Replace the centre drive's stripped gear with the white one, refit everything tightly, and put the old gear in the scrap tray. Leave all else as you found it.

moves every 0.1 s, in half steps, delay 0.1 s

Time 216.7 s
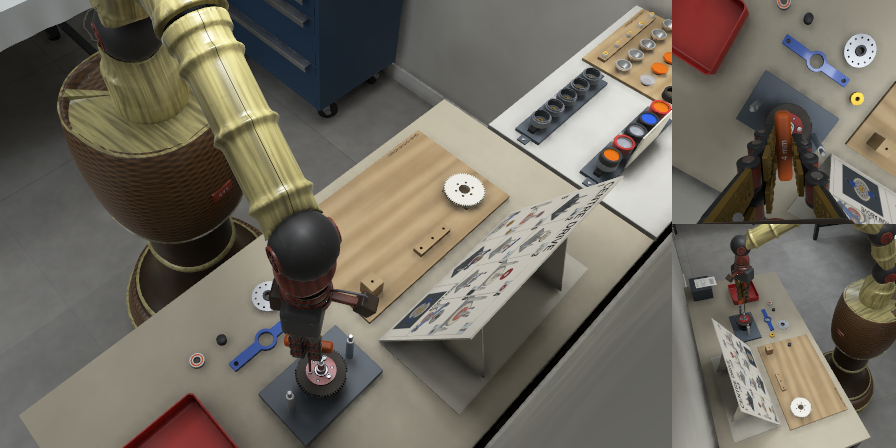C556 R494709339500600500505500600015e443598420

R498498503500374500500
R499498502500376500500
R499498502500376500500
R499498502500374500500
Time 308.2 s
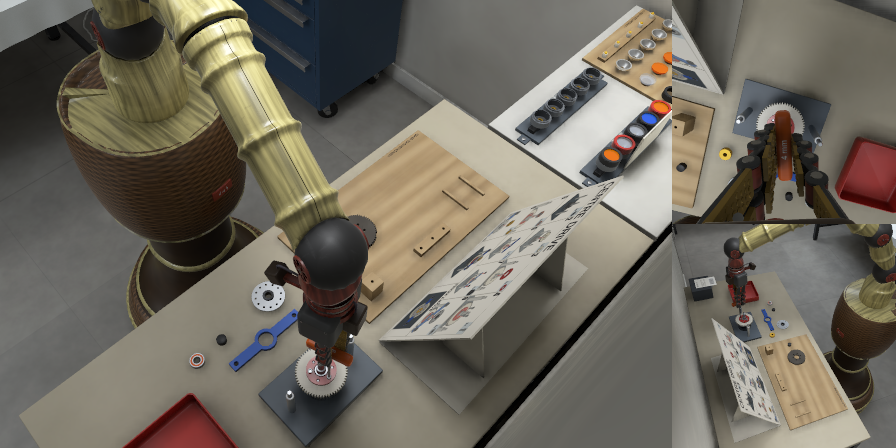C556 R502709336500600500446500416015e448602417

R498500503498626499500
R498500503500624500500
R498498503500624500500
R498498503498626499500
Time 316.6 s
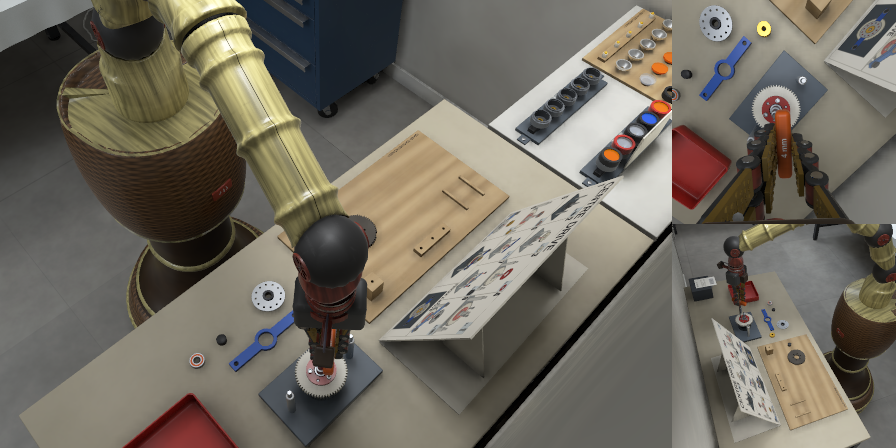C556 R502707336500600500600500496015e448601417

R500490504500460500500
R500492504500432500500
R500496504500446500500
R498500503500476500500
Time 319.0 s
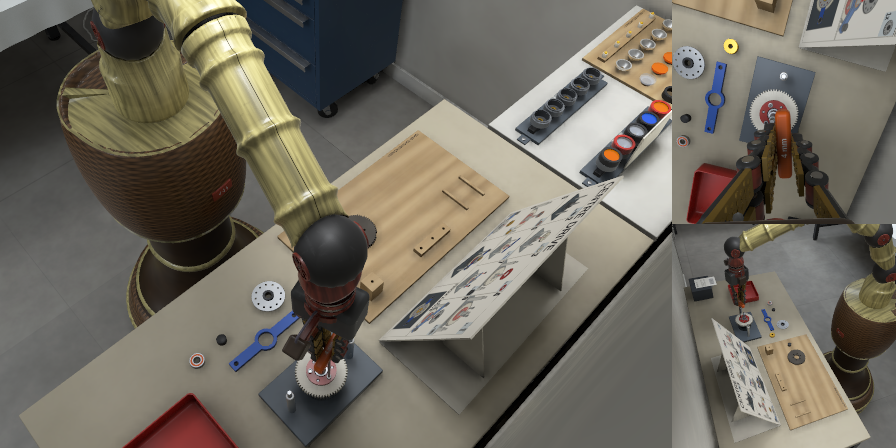C556 R502708336500600500584500445015e448601418

R498500503498618499500
R498500503498618499500
R498500503498618499500
R499500502500618500500
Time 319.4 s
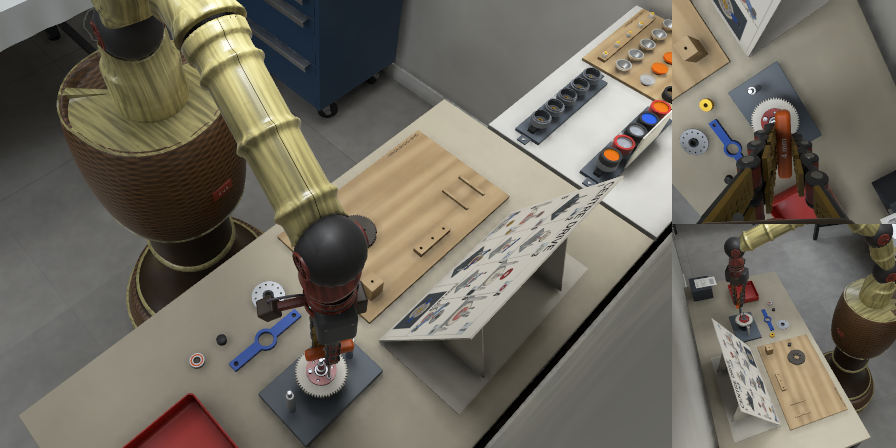C556 R502708336500600500517500401015e448601418

R499500502500618500500
R498500503498618499500
R496500502498618499500
R496500502498618499500
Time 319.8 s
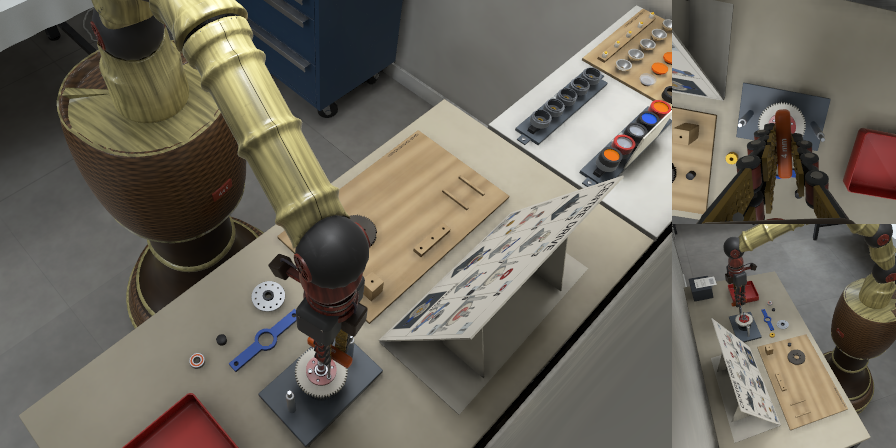C556 R502708336500600500438500421015e448601417

R499500502498618499500
R498500503500618500500
R498500503498618499500
R498500503498620499500
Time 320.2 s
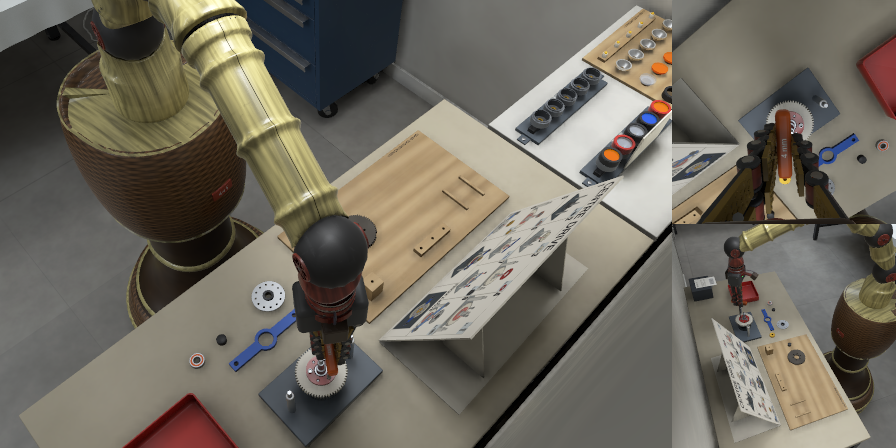C556 R502708336500600500400500492015e448601417

R498500503500620500500
R499500502500618500500
R499500502500618500500
R498500503499618502500
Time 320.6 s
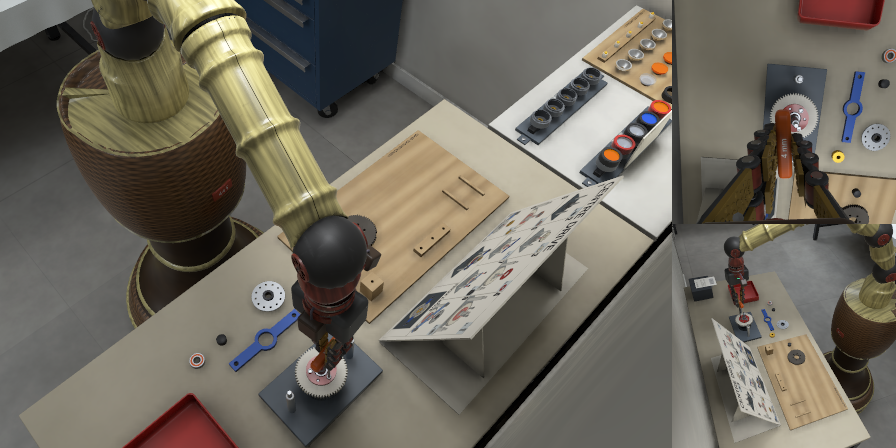C556 R502708336500600500427500568015e447601417

R498500503499618502500
R498500503498618499500
R498500503498618499500
R498500503500618500500
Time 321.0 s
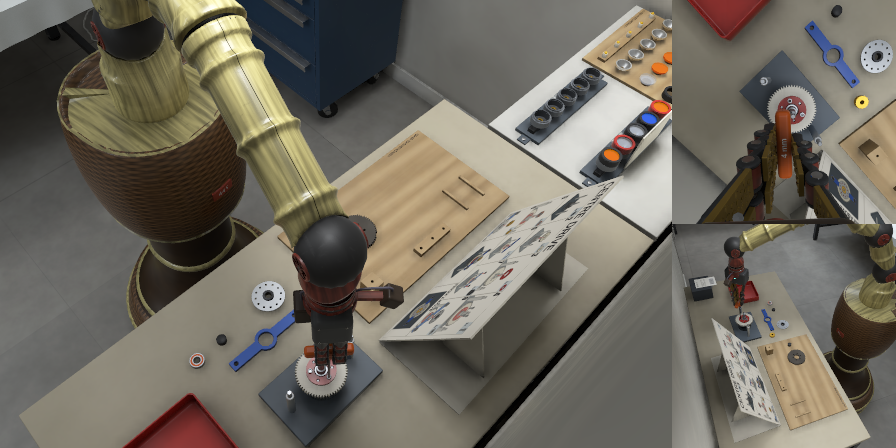C556 R502708336501600500501500600015e447601418

R499500502500610500500
R499500502500572500500
R498500503500530500500
hold
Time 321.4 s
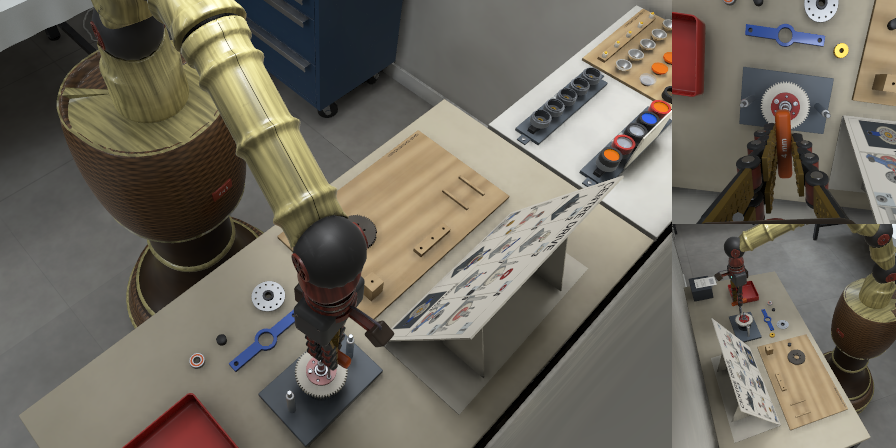C556 R502708336500600500559500581015e447601418

hold
R500492504499490502500
R500484504499474502500
R498484503500438500500
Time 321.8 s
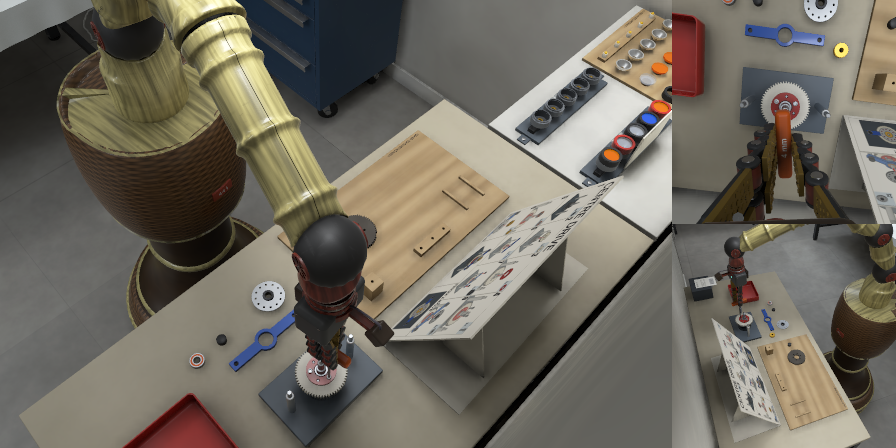C556 R502707336500600500556500583015e447601418

R498488503500404500500
R498496503502386501500
R499496502502382501500
R499498502500380500500
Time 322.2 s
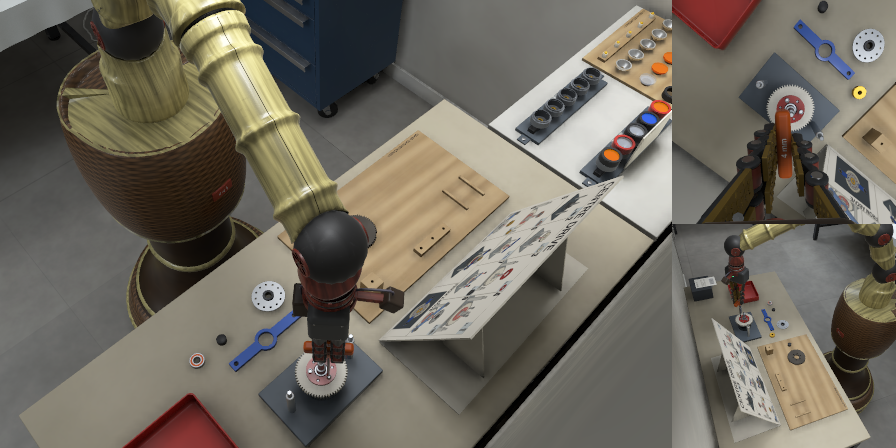C556 R502706336500600500483500598015e447600418

R499496502500380500500
R498496503500382500500
R500496504500382500500
R498498503500380500500
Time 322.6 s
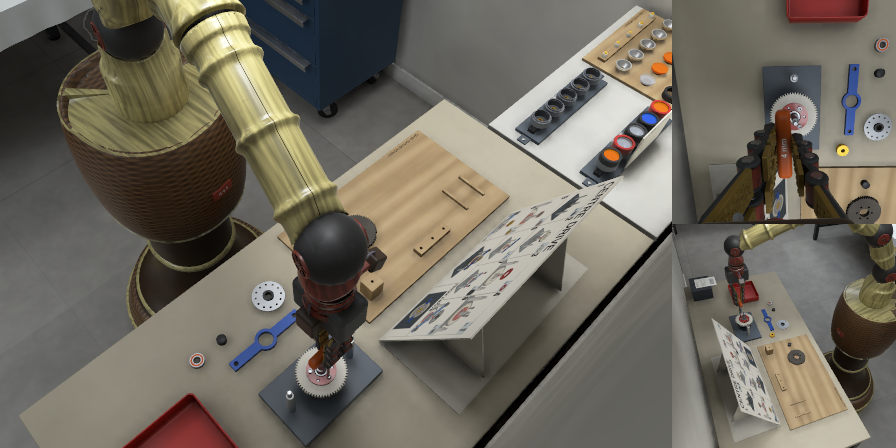C556 R502706336500600500415500553015e447600418

R498496503500380500500
R499496502500380500500
R499496502500380500500
R499498502499380502500
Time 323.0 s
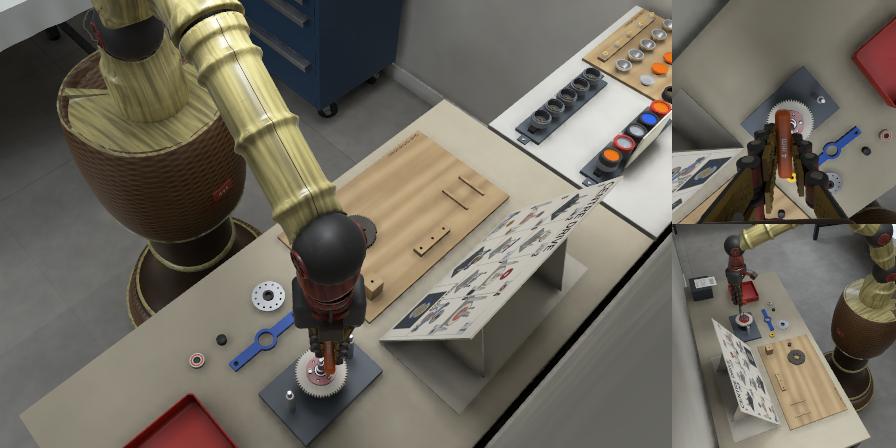C556 R502706336500600500402500481015e447600418

R500496504499380502500
R500496504500380500500
R501496503500380500500
R499498502500382500500
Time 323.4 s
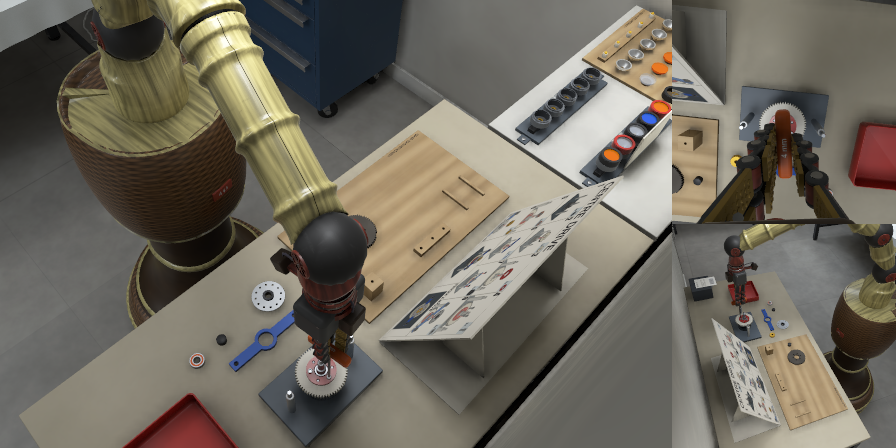C556 R502706336500600500459500409015e447600418

R499496502499382502500
R499496502499380502500
R500496504500380500500
R500496504500380500500
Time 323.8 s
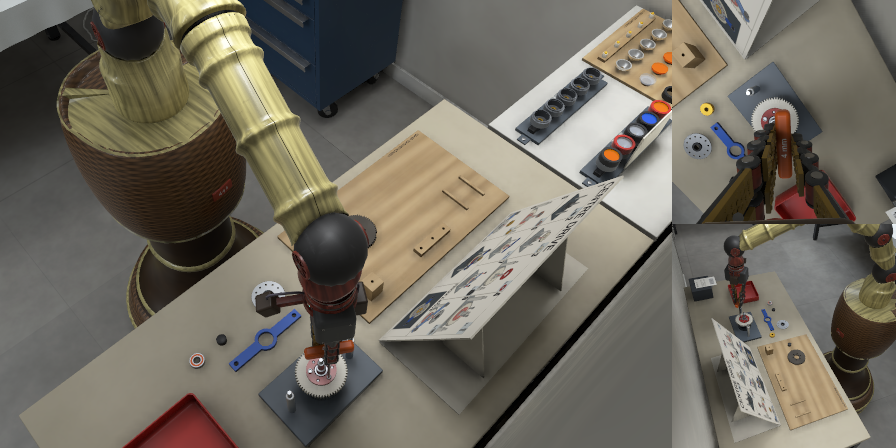C556 R502706336500600500531500405015e447600418

R499496502500380500500
R499496502500380500500
R500498504500386500500
R500498504500410500500
